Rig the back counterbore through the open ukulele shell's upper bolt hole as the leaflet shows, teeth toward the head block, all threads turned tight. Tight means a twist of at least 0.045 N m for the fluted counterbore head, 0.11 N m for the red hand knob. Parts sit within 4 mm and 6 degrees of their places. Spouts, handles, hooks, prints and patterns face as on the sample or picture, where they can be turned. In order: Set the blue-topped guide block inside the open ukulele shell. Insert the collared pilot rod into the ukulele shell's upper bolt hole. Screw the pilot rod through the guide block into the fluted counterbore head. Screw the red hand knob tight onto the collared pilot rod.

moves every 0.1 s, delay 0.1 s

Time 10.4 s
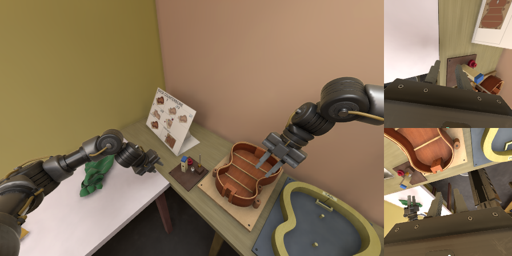C539 R559610321458590485559514420028e631540286 L459655359531587538575453547037e382602306

L525493503509516508500e518495516
L524493502508516508500e520494516
L523492503509515508500e518488517
L521491503509514509500e517488517
L518490503510514510500e517490515
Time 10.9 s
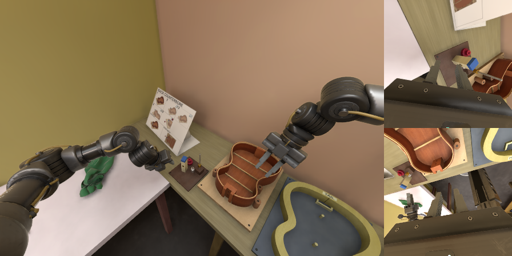C539 R559610321458590485559514420028e631540286 L471652360530586542589460519037e391597315

L516489503510514510500e515485515
L514490503510514510500e514484514
L514489503510514510500e514484513
L515489502509514510500e515482514
L515489503509514510500e516482513
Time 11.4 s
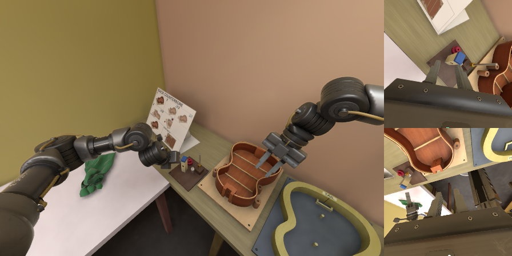C539 R559610321458590485559514420028e631540286 L480646362526582551597478486037e400590323

L514490503510513510500
L513490503509512509500
L511492502507511507500
L507493502505507505500
L505496500503504503500
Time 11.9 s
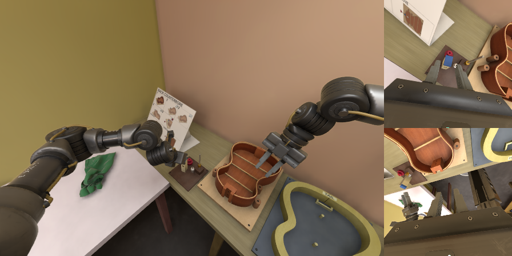C539 R559610321458590485559514420028e631540286 L487641363526577558593497463037e407584328

L503498500502502502500
hold
hold
hold
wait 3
L500505502
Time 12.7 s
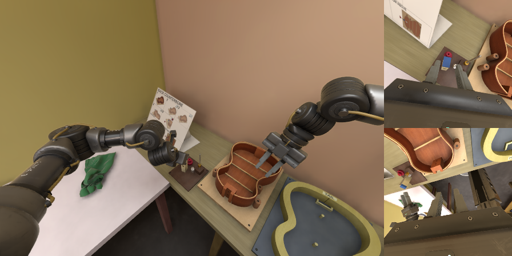C539 R559610321458590485559514420028e631540286 L488640363525577559592500460037e409583329

L501510505
L502516507
L502519509
L503520509
L503518508
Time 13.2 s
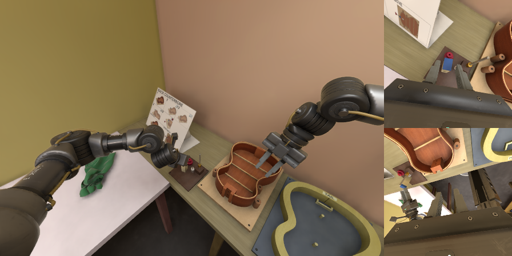C539 R559610321458590485559514420028e631540286 L489648367525577559592500460037e408587327

L503513506
L502509504
L501504502
hold
hold
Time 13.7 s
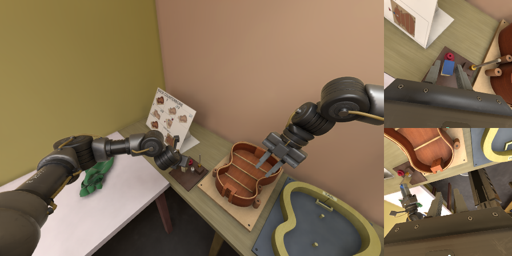C539 R559610321458590485559514420028e631540286 L490653369525577559592500460037e409592326

L500500500500500500463
hold
hold
hold
hold
hold
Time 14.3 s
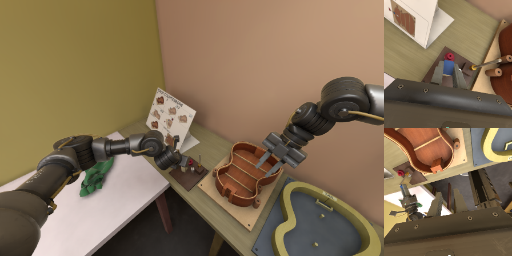C539 R559610321458590485559514420028e631540286 L490653369525577559592500460021e409592326

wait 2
L500494499
L501488498
L506481495500501500500
L512475490500503500500
L521470482500505500500e520479512
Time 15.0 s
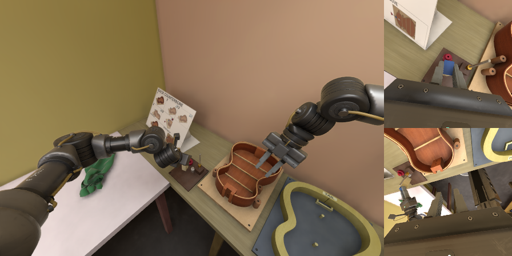C539 R559610321458590485559514420028e632540286 L491647368526577559591500459021e410589327

L529469475500506500500e529465517
L536470469500508500500e538452518
L539474466500508500500e544447516
L541478464500509501500e550446512
L541481463499509501500e553448506
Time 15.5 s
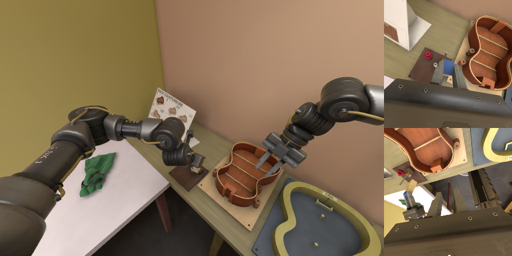C539 R559610321458590485559514420028e631540286 L508633353534576555585500448021e425570335

L542484462499509500500e554454500
L542488461500508500500e555464494
L541494462500508500500e552481492
L539499465500508500500e546488490
L532503472500507500500e540488489
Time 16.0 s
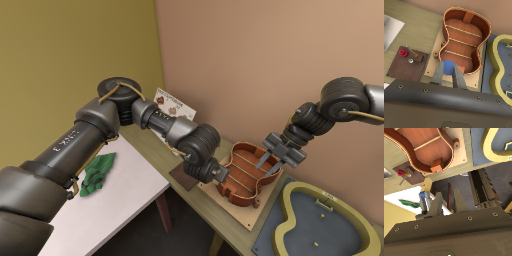C539 R559610322458590485559514420028e631540287 L530627334541577549577500436021e453550334

L523507480500505500500e529494491
L512508488e514504496
L504506495e505506499
L500503499
L500502500
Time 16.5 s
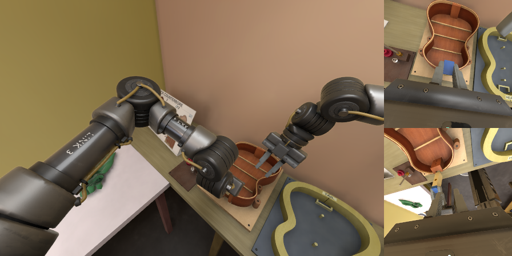C539 R559610322458590485559514420028e631540287 L538630327544576547573500431021e466549331

hold
hold
hold
hold
hold
L499500500
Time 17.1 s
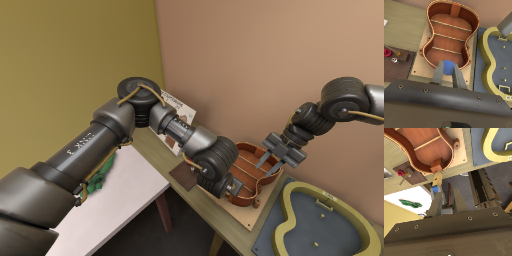C539 R559610321458590485559514420028e631540286 L538630327544576547573500431021e467549330

L498502500
L498503500
L499504500
L500505500
L500506500
L500505500
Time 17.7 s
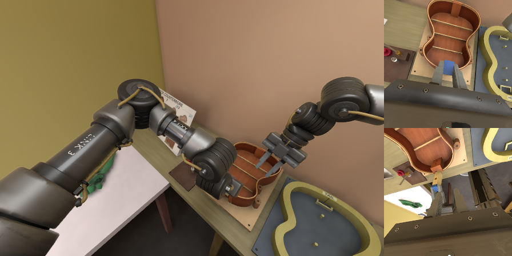C539 R559610321458590485559514420028e631540286 L538632327544577547573500431021e466551331

L500504499500500501500
L500503499
hold
hold
hold
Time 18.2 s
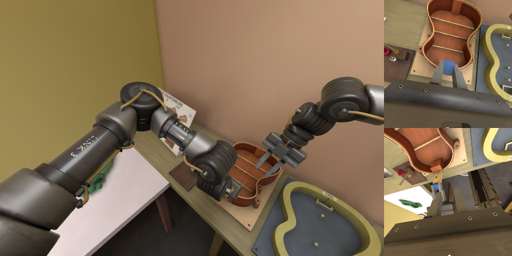C539 R559610321458590485559514420028e631540286 L538634327543577547573501431021e467552331

L500503500
L500508500
L500516500
L500522500
L500526500
L500526500
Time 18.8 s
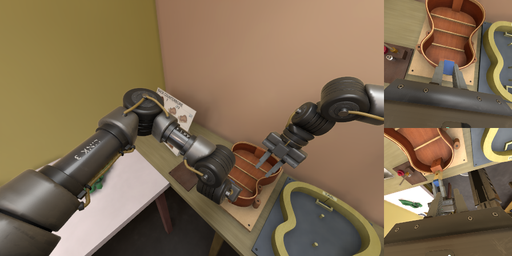C539 R559610321458590485559514420028e631540286 L538640327543577547573501431021e467558331

L500522500
L500516500
L500510500
L500505500500500500514
hold
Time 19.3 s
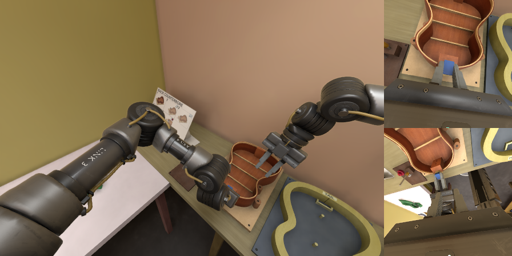C539 R559610321458590485559514420028e631540286 L538650327543577547573501431021e465567331

hold
hold
hold
hold
L499496499
L497491498
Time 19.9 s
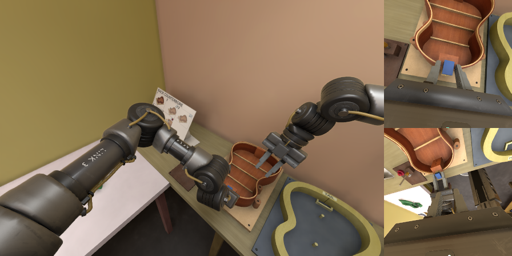C539 R559610321458590485559514420028e631540286 L538651327543577547573501431035e465567331

L493485500502501499500
L489481505503502496500
L483481515506503493500e463492510
L478485522508503490500e444502511
L477491525508504489500
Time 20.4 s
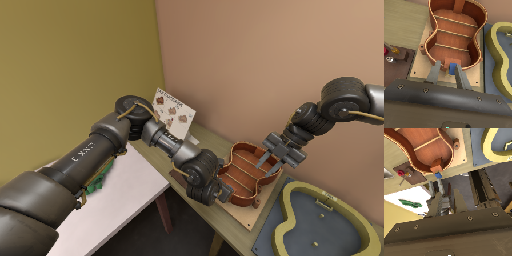C539 R559610322458590485559515420028e631540287 L533642330550571550571501429035e457563334

L478496525508504489500
L479499525508503490500e424540494
L479501525509503489500e428552484
L478504526510504489500e437552478
L476506529511504488491
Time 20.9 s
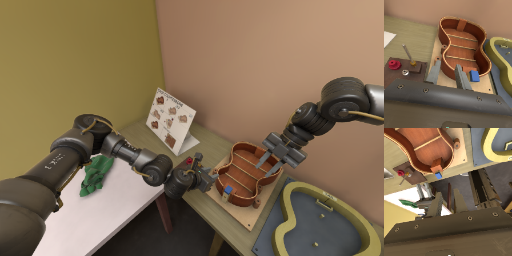C539 R559610321458590485559514420028e631540286 L523642342563555555567498426035e422578333

L474510531512505486500
L473515532513505485500
L474517530512505485500
L479517524510504488500
L485512516507503491500
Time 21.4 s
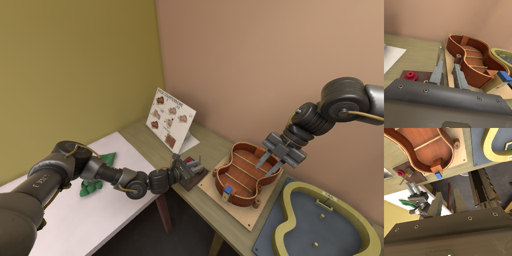C539 R559610321458590485559514420028e632540286 L509648359578524557559499420026e402596322

L492507508505501495500
L496503503
L499501501501500499500
hold
L500501500
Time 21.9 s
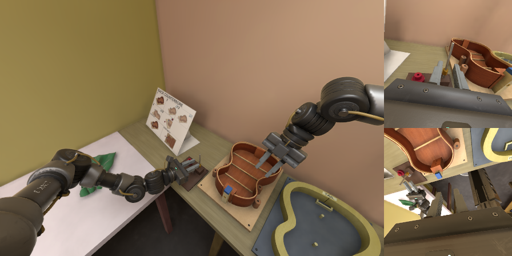C539 R559610322458590485559514420028e631540286 L505651362581516557558500418026e401601318

hold
hold
hold
L503501501
L505504504
L509506507
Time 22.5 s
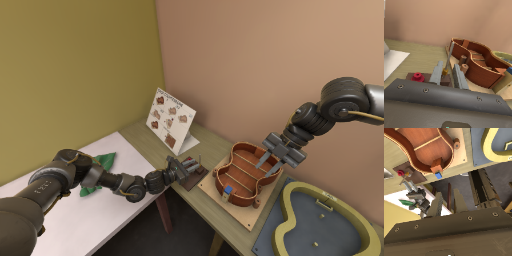C539 R559610322458590485559514420028e631540287 L506652363581516557558500418026e401602318

L512508509
L514508510e518504505
L513506509
L509504507
L505503503
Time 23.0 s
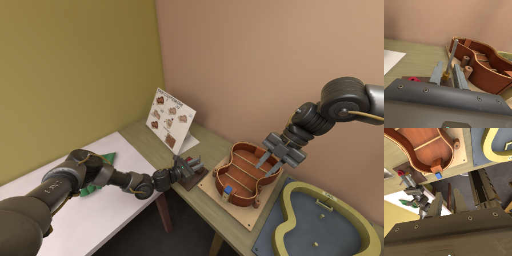C539 R559610321458590485559514420028e631540286 L512655367581515557558500418026e408604320

L502501502
hold
hold
L500500499500500500474
hold
hold
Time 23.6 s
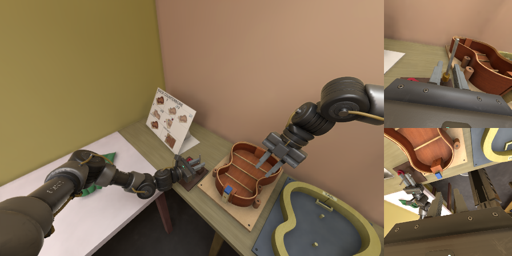C539 R559610321458590485559514420028e631540286 L513656368581516557558500418026e410605320

hold
hold
hold
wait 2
L500496500
L500491500
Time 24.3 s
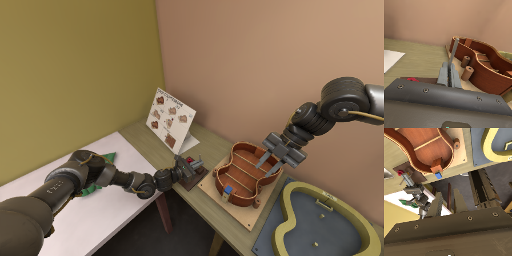C539 R559610321458590485559514420028e631540286 L513656368581516557558500418004e410605320

L500482500
L500476500
L500471499499500501500
L501471496497501502500
L502479491494502503500
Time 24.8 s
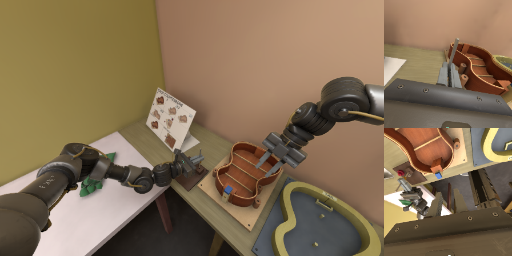C539 R559610321458590485559514420028e631540286 L513645367580517557558500419004e407598322

L503490486491503505500e496474509
L504501480488503508500
L505508476485504510500
L505511474483505510500
L505512474483505510500
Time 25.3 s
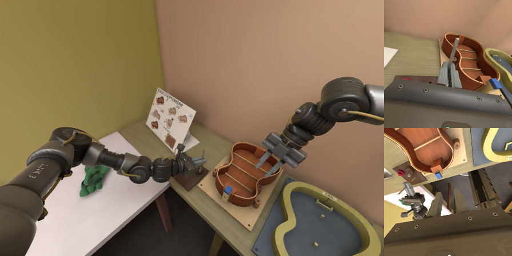C539 R559610321458590485559514420028e631540286 L515642359580535549555491417004e404586326

L504512474483504510500
L504512474483504511500
L504511473483505511500
L504510473483505510500e522475510
L504510473483504510500e524478509
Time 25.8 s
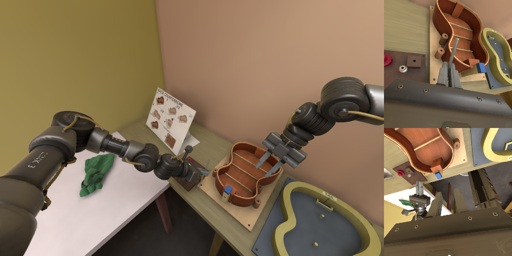C539 R559610321458590485559514420028e631540286 L517649344574563525551474418004e410574331

L503510473484504511500
L503510473484504511500
L503510473483504510500
L503510472483505510500
L503509472483505510500
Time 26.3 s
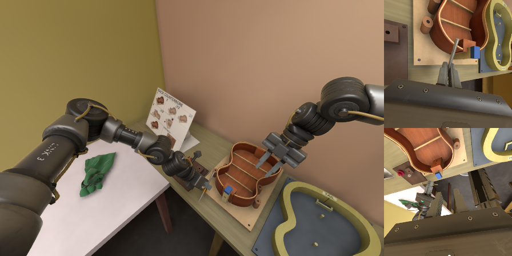C539 R559610321458590485559514420028e631540286 L519655330561579499551459425004e422566335

L504508473484504510500
L504508473484504510500
L503508472483505510500
L502508472483505510500
L503507474484504510500
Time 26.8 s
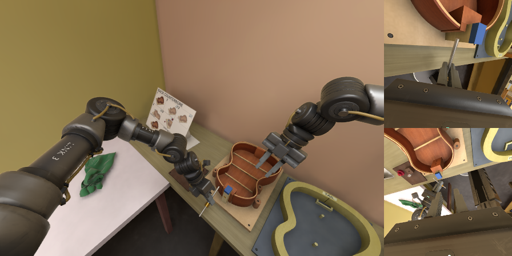C539 R559610321458590485559514420028e631540286 L520659316545584469554447435004e435565336

L504506477485503509500
L505505484488503507500
L505504490492503505500
L504502496496502503500
L503500500498500502500
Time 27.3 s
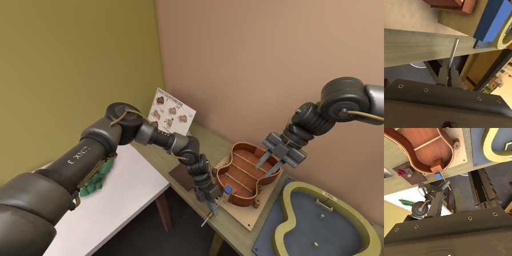C539 R559610321458590485559514420028e631540286 L523662307533580450558441443004e447569335

hold
L501500501500500500500
L500500501
hold
hold
hold
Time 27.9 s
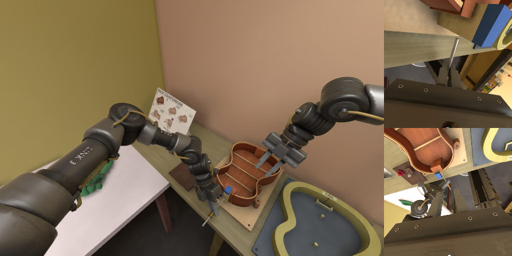C539 R559610321458590485559514420028e631540286 L523662307531580449559441444004e449569334

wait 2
L500500501
L501500502
L502500503
L503500504
L504500504
L504500503
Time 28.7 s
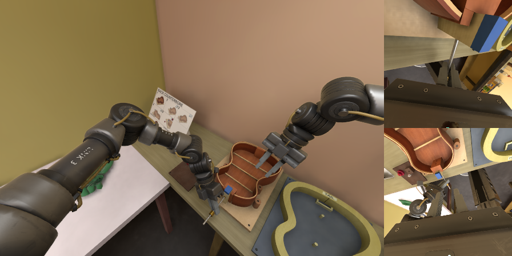C539 R559610321458590485559514420028e631540286 L524662309531580449559441444004e450569334

L504500503
L503499504
L503499504
L504500505
L504500504
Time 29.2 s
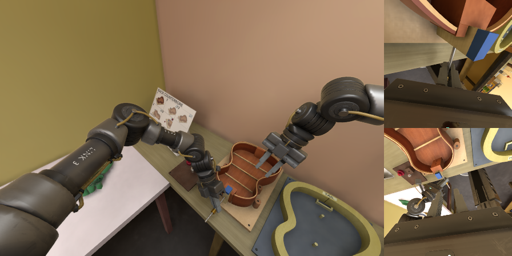C539 R559610321458590485559514420028e631540286 L526662311531580449559441444004e452569334

L504500504
L504500504500499499500
L504500504
L504500504
L504500504
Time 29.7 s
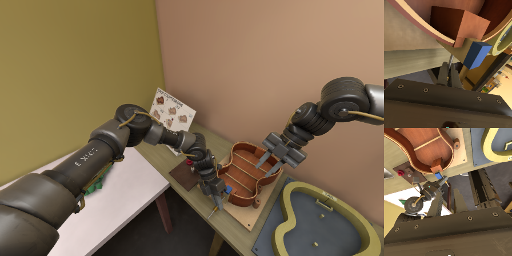C539 R559610321458590485559514420028e631540286 L529662313532580449559441445004e454570334

L504500504
L504499504
L504499504
L504500504
L504500504
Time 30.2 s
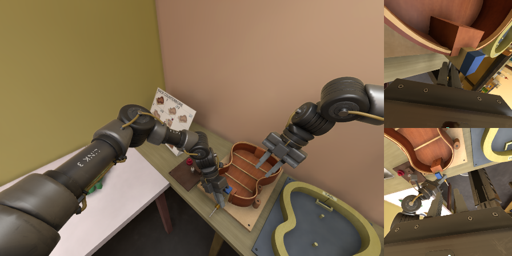C539 R559610321458590485559514420028e631540286 L531662315532580449559441445004e456570333

L503500504
L503500504
L503500503
hold
hold
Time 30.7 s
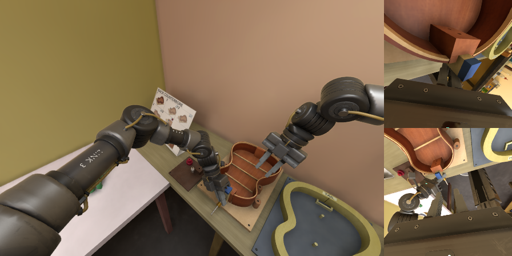C539 R559610321458590485559514420028e631540286 L533662317532580449559441445004e459570332

hold
L500499500500500500531
hold
hold
hold
hold
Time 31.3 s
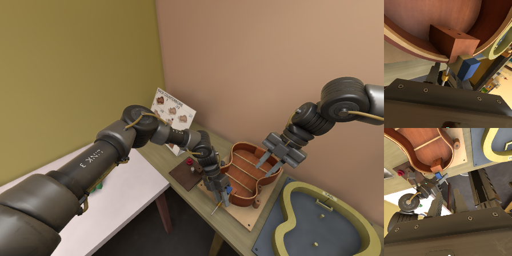C539 R559610321458590485559514420028e631540286 L533662317532580449559441445035e459570332

hold
L499500500501499500500
L499500499502498499500
R497502502 L498500498503496496500e485499504
R493505505499502501500 L496500497505494493500
R486512510498504502500 L495499496507491490500
